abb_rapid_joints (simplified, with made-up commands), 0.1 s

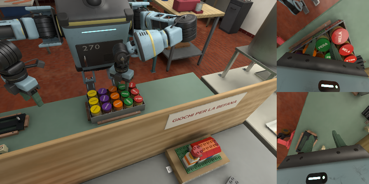R joints 134 69 -101 121 -80 93 -83, 409 -328 155, 1 0 -100, 70 71 0, 61. L joints 127 22 -108 123 94 -73 54, 354 55 66, 0 0 -100, 71 71 0, 44. Torso joints 432. Base. Camera 917 -95 631, -64 28 -72, 35 94 6
T_ROB_R: MoveAbsJ [134.3,68.7,-101.5,121.5,-80.0,92.7,-83.1], v10, fine, tool0;
T_ROB_R: g_MoveTo 60.7;
T_ROB_L: MoveAbsJ [127.3,22.1,-107.5,123.2,93.9,-73.0,53.7], v10, fine, tool0;
T_ROB_L: g_MoveTo 44.5;
Set_torso [432.3];
Set_base [0.0,0.0,0.0];

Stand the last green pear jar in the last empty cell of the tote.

T_ROB_L: MoveAbsJ [127.2,22.0,-107.7,123.4,93.6,-72.8,54.0], v10, fine, tool0;
T_ROB_L: g_MoveTo 60.4;
